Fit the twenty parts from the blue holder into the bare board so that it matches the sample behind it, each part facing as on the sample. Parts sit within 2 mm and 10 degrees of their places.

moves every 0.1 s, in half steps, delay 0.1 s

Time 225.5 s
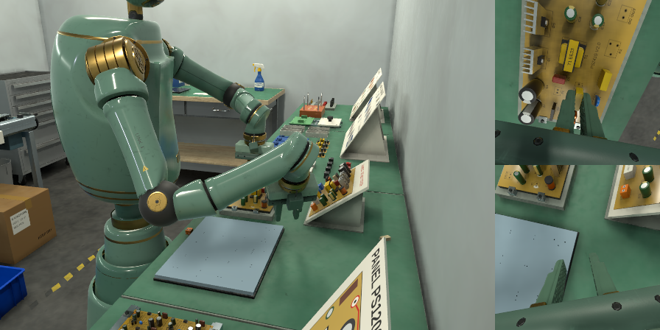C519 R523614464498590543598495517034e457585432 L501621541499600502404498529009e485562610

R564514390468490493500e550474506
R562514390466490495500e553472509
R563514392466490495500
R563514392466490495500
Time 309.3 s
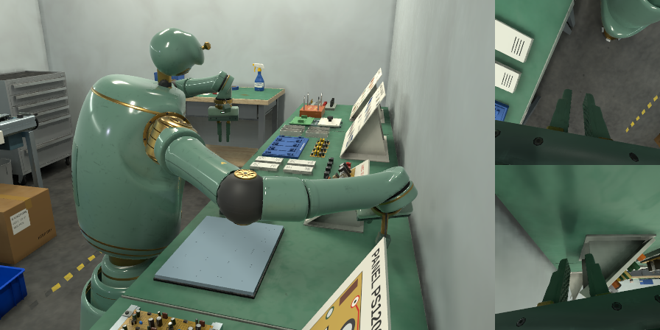C519 R573612465516566573402518505023e493573407 L478607621499600499400499504018e424566666

R486494503484466465500 L569498522
R486498505482458459500 L549498517502500500500
R486498505480456459500 L528500509
R484498503480456459500 L512500505
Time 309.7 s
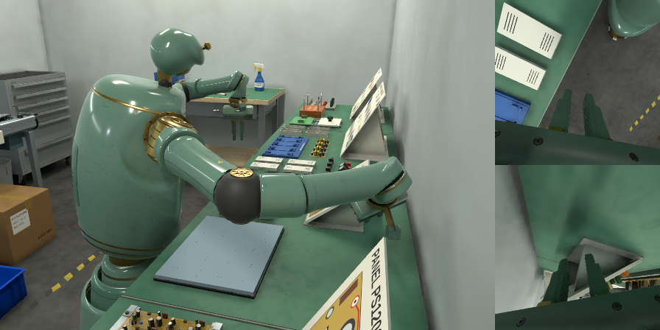C519 R570611466515571569413543475023e492572406 L489607624498600500400498504018e432566665

R484496503482454461500
R484498503482452461500 L500498500
R484498503482452463500
R484498503482454463500
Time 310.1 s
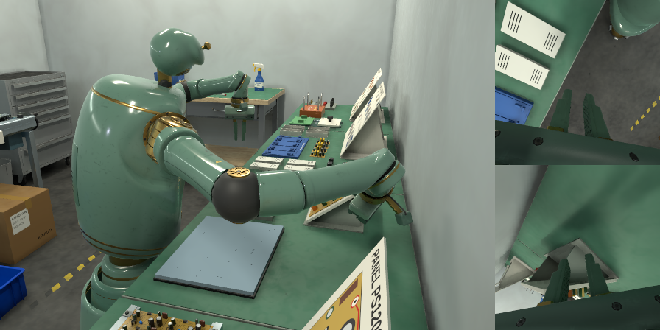C519 R567611467514576564442558443023e491571405 L490607624498600500400498504018e432566665

R484498503482452463500
R484498505482452465500
R486496505482450467500
R486498503482450467500e500494500
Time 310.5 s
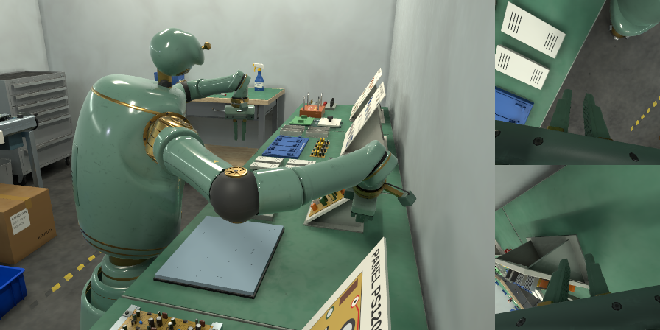C519 R564611468513580558482559422023e491571405 L490607624498600500400498504018e432566665

R484498503482450467500e498488498
R484496503484448467500e496492498
R484498505484448469500
R484498503483448471500
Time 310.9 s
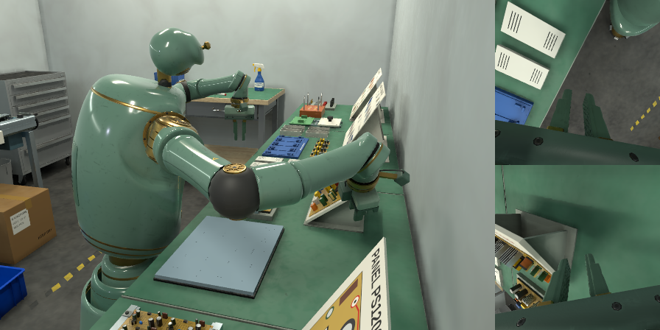C519 R561610468512584552526548416023e490570405 L490607624498600500400498504018e432566665

R484498503483446471500
R484498503483446473500
R486498503483446473500
R486496503483446473500
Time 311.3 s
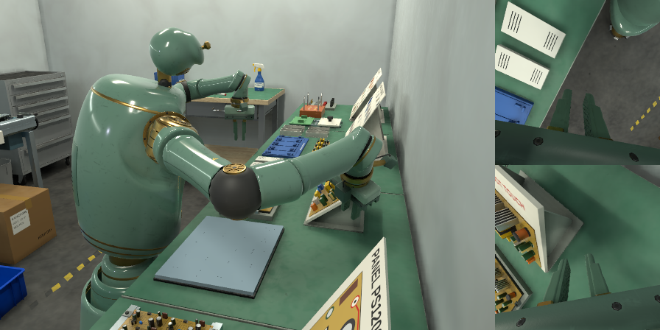C519 R558610469511588546565529430023e491570405 L490607624498600500400498504018e432566665

R484496503483444475500
R484496503483444477500
R486498503485448479500
R492498504491466487500
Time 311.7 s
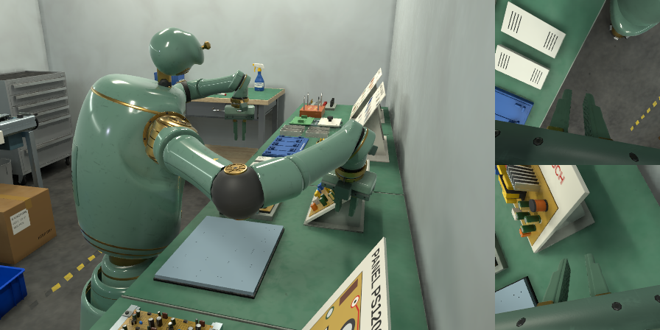C519 R555609470509592539591508459023e491570406 L490607624498600500400498504018e432566665

hold
hold
R498500498
R498500498500500498500
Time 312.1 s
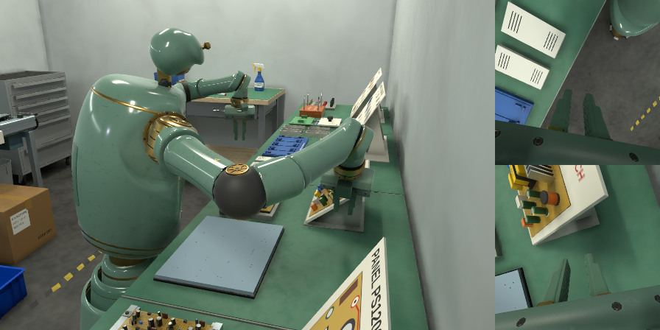C519 R555609470509592538593506464023e492570406 L490607624498600500400498504018e432566665

R498500500498494498500
R496498502496486494500
R490496503493464488500
R484496503485442481500
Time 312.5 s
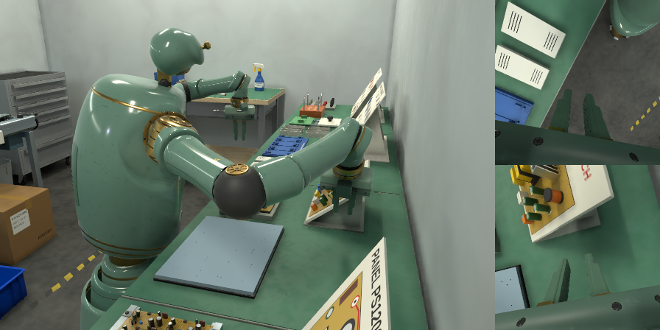C519 R554609470509593537597501476023e492570406 L490607624498600500400498504018e432566665

R480496505481424475500
R478496505479410473500
R474496505477404475500
R474496505477404477500
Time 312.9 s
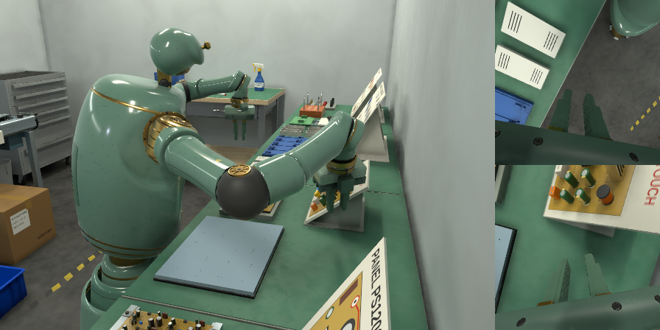C519 R549609471506596527591483537023e494571407 L490607624498600500400498504018e432566665

R476496505479402481500
R476496505479402483500
R476496505481402487500
R476496505481400489500
